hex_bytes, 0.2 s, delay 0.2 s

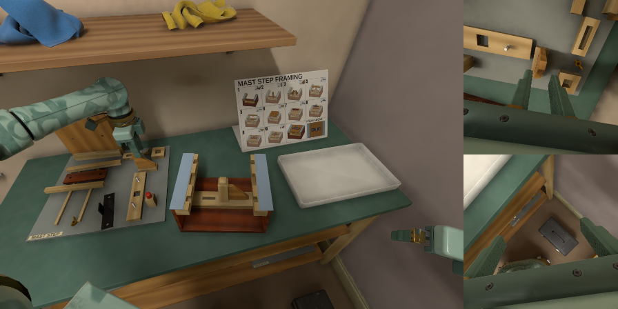R 417 443 159, 14 91 40, 94 1 -34, 110. L -313 479 481, 0 100 0, -16 0 99, 25. Base. Head 20 46. Camera 586, 0 72 69, 100 0 0

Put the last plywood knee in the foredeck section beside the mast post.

8008008008008008000008038018CE800800800C53800800800800800
